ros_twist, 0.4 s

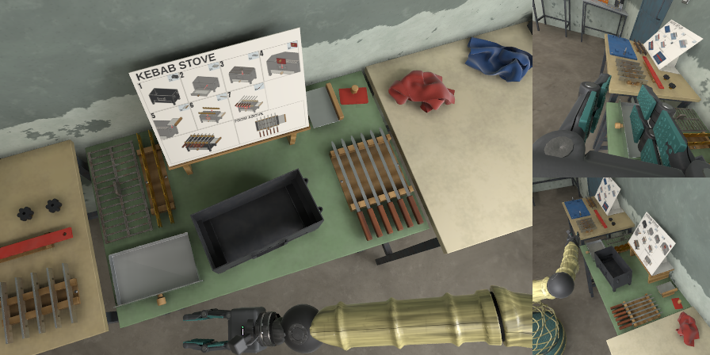R 563 166 328, 18 91 -36, 98 -18 3, 39. Base. Camera 590 13 1221, 28 -7 -96, -23 -97 0

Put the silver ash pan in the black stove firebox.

twist: {linear: {x: 0.046, y: 0.058, z: -0.069}, angular: {x: 0.22, y: 0.18, z: -0.66}}
gripper: {position: 0.039}
cmd_vel: {linear: {x: 0.000, y: 0.000}, angular: {z: 0.000}}
